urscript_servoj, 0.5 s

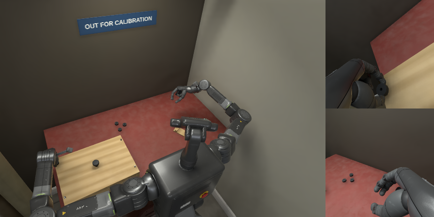R joints 70 67 -56 86 116 -59 7, 522 -293 1092, -10 64 -76, 96 25 9, 22, tips 15 28 125, 24 66 125, 6 66 126, -10 41 66, -21 39 60. L joints 70 85 -74 97 76 -49 18, 467 496 964, 0 0 -100, -100 -4 0, 8, tips 7 -31 124, 24 -63 125, 7 -45 69, -10 -42 61, -21 -40 55. Torso joints 319. Base. Camera -318 369 2026, 59 -41 -69, -49 -87 9
servoj([1.2151, 1.1659, -0.9774, 1.5071, 2.0324, -1.0244, 0.1259]) # right
rq_move(196) # right
set_thumb([0.015, 0.028, 0.125]) # right
set_index([0.024, 0.066, 0.125]) # right
set_middle([0.006, 0.066, 0.126]) # right
set_ring([-0.010, 0.041, 0.066]) # right
set_little([-0.021, 0.039, 0.060]) # right
servoj([1.2233, 1.4871, -1.2968, 1.6922, 1.3347, -0.8543, 0.3177]) # left
rq_move(234) # left
set_thumb([0.007, -0.031, 0.124]) # left
set_index([0.024, -0.063, 0.125]) # left
set_middle([0.007, -0.045, 0.069]) # left
set_ring([-0.010, -0.042, 0.061]) # left
set_little([-0.021, -0.040, 0.055]) # left
set_torso([0.319])
set_base([0.000, 0.000, 0.0000])

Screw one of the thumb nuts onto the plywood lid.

set_thumb([0.015, 0.028, 0.124]) # right
set_index([0.024, 0.065, 0.125]) # right
set_middle([0.006, 0.066, 0.125]) # right
set_ring([-0.010, 0.040, 0.065]) # right
set_little([-0.021, 0.039, 0.059]) # right
servoj([1.2235, 1.4873, -1.2970, 1.6912, 1.3357, -0.8541, 0.3156]) # left
rq_move(242) # left
set_thumb([-0.003, -0.033, 0.124]) # left
set_index([0.032, -0.062, 0.125]) # left
set_ring([-0.010, -0.042, 0.062]) # left
